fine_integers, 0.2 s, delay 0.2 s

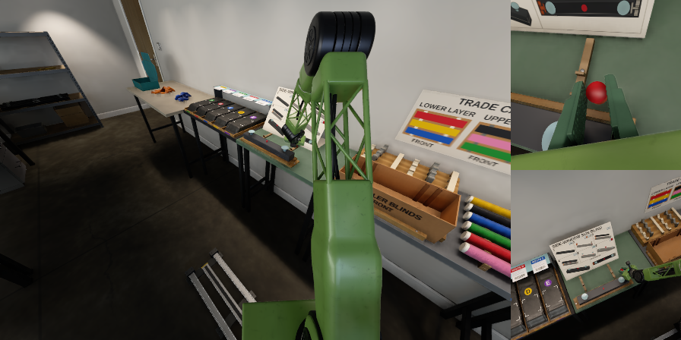R 960 -105 993, 64 -32 -69, -44 -90 0, 24. Base. Camera 25 191 1558, 77 -3 -63, -4 -100 0
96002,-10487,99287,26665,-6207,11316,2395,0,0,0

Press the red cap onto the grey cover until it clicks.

100871,-1807,101072,27407,-4429,11714,1563,6,5,0
